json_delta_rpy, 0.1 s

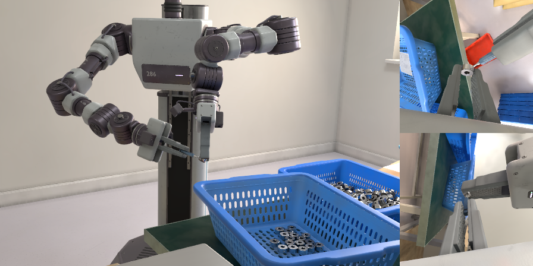R 603 217 123, 35 92 -14, -28 25 93, 8. L 621 267 112, 47 11 -88, -85 -22 -48, 19. Camera 1730 529 459, -94 -23 -23, -25 97 2

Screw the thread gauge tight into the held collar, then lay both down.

{"right": {"position": {"x": 0.2, "y": 0.1, "z": 0.6}, "rotation": {"roll": 4.3, "pitch": 11.9, "yaw": -1.2}}, "left": {"grip": 0.00}}
